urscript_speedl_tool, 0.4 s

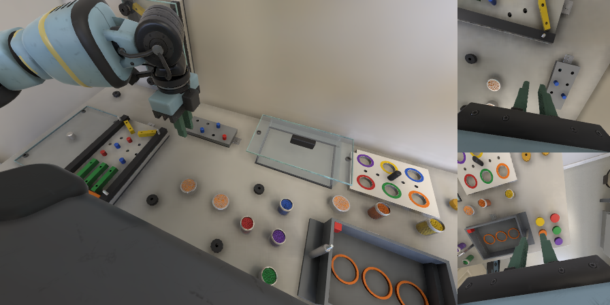R 428 247 -11, 0 100 0, 91 0 -40, 26. L -108 338 328, 0 100 0, 38 0 92, 20. Base. Camera 430, 0 80 60, 100 0 0

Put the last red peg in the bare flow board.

speedl(in_tool([0.000, 0.000, 0.000, 0.00, 0.00, 0.00]), a=5) # right
rq_move(195) # right
speedl(in_tool([-0.154, 0.130, 0.018, 0.00, 0.00, 0.00]), a=5) # left
rq_move(209) # left
set_base([0.000, 0.000, 0.000])
